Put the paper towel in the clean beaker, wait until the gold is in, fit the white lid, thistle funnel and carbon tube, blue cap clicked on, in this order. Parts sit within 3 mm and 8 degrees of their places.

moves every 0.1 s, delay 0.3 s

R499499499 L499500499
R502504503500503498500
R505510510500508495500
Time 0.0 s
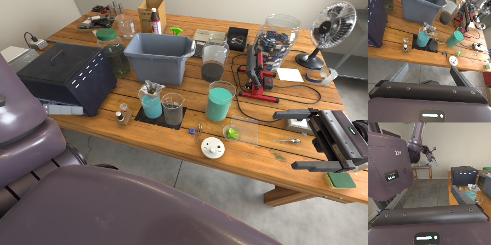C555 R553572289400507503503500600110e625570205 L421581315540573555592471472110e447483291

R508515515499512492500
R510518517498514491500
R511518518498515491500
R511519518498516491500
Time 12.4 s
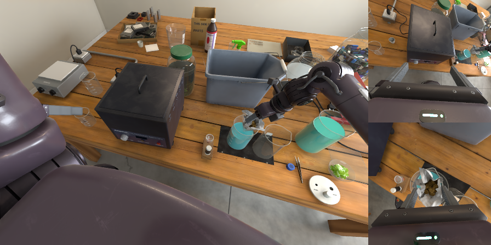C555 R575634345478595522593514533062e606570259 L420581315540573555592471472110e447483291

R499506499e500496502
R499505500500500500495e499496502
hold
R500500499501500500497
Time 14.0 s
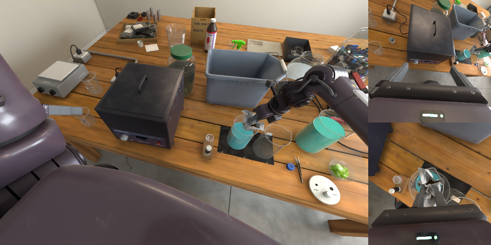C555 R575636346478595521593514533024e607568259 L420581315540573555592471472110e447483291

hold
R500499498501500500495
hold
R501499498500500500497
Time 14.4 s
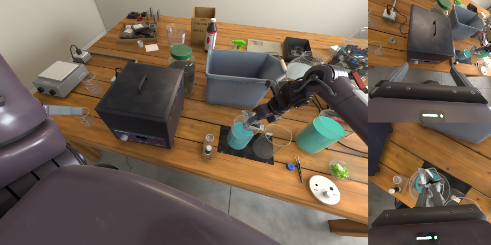C555 R575636346478595521593514533014e606568260 L420581315540573555592471472110e447483291

hold
R500500499500500500497
hold
hold
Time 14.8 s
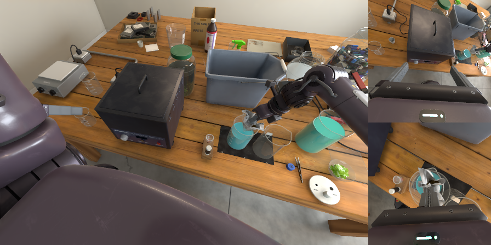C555 R575636346478595522593514534003e607568259 L420581315540573555592471472110e447483291

R500499498500500500504
hold
hold
hold
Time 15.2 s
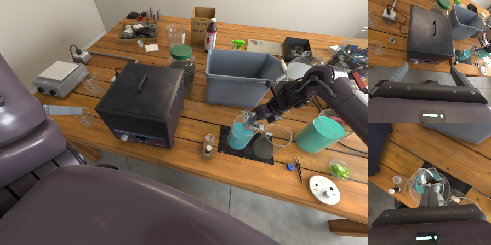C555 R575637346478595521593514533002e607568259 L420581315540573555592471472110e447483291

hold
hold
hold
hold
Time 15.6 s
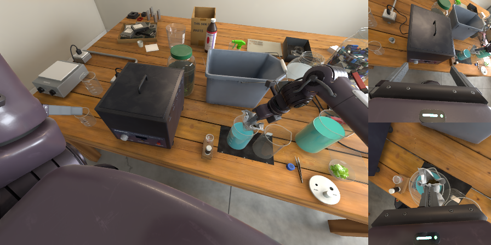C555 R575637346478595521593514533002e607568259 L420581315540573555592471472110e447483291

hold
R502490499e501492501
R503481500e502484502
R503478500e502480503
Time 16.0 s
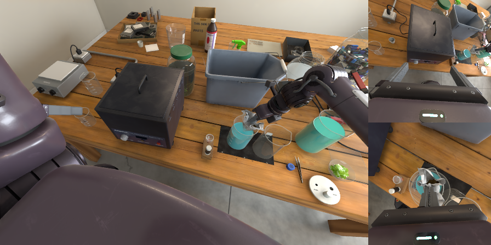C555 R575637346478595521593514533002e607568259 L420581315540573555592471472110e447483291

R502481499e502481501
R502488498
hold
R500500499500500501500
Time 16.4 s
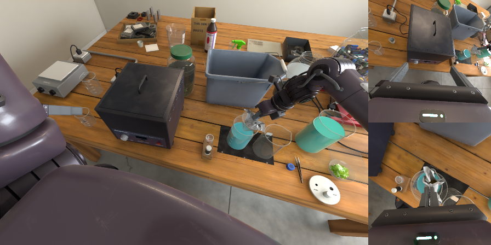C555 R576630346478595522593514533002e608563260 L420581315540573555592471472110e447483291

R500499499
hold
hold
hold
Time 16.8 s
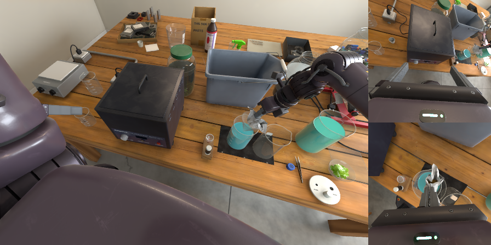C555 R576627346478595521593514533002e608560260 L420580315540573555592471472110e447483291

hold
hold
hold
hold
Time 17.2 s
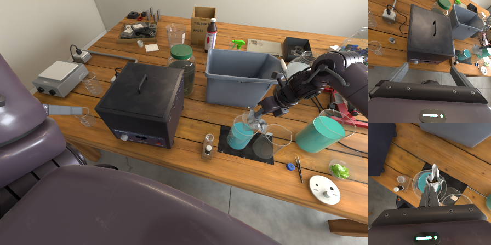C555 R576627346478595521593514534002e608560260 L420581315540573555592471472110e447483291

R500488499501500496500e499490502
R501477498502500492500e500478504
R505472495502500491500e501469501 Le502500500
R511475492500500491500e502468498
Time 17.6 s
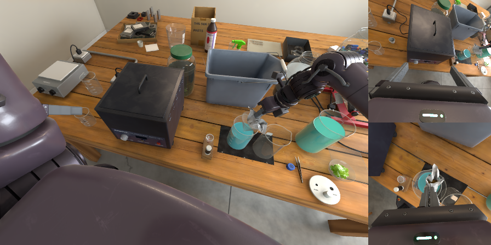C555 R576627346478595521593514533002e608560260 L420581315540573555592471472110e447483291

R522484487499500494500e504473494
R531494482498500497500e510478485
R536500480497500499500e510481484
R535502480497500499500e508483485
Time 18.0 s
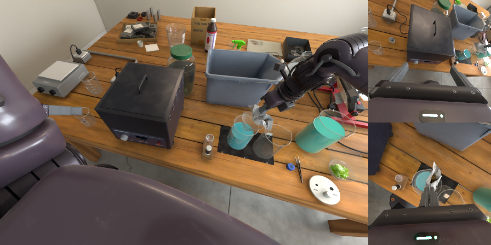C555 R579617345490597523594502534002e610548259 L420581315540573555592471472110e447483290

R532507481497500499500e506488488
R527513484496500498500
R518520490496500498500
R508527494496500499500
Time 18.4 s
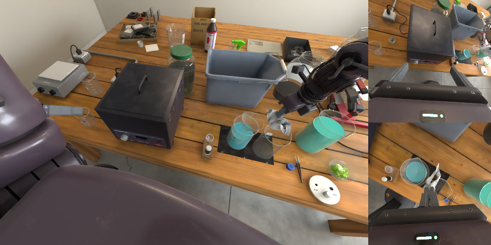C555 R593616337493598520594500534002e614539252 L420581315540573555592471472110e447483291

R502529497497500499500
R500529498497500498500
R500529499497500498500
R500529499497500499500
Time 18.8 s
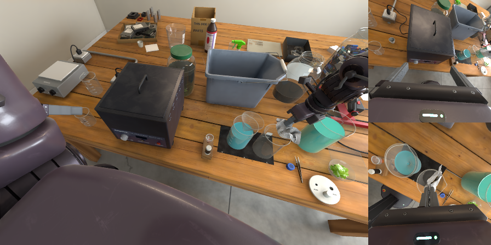C555 R601625333495599514594500534002e615540251 L420581315540573555592471472110e447483291

R500531498497500499500
R500531498497500498500
R500531498496500498500
R500530498496500498500
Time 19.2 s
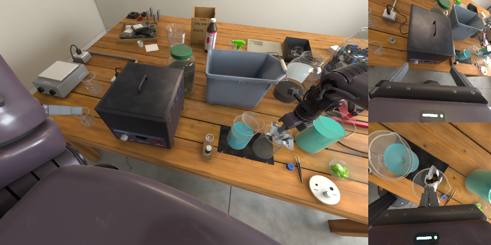C555 R602638332497600508594500534002e612546256 L420581315540573555592471472110e447483291

R500527498497500499500
R500523498498500499500
R500518498
R500514498
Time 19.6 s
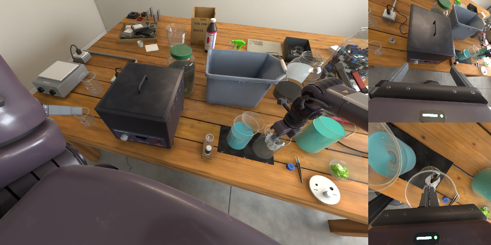C555 R602652332499600502594500534002e607553262 L420581315540573555592471472110e447483290

R500508498500500500500
hold
hold
hold
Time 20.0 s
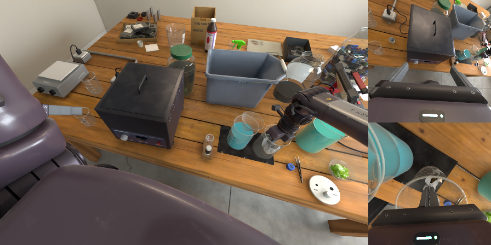C555 R602661332500600500594500534002e603559265 L420581315540573555592471472110e447483290

hold
hold
R500499499500500500540
R500499499500500500540
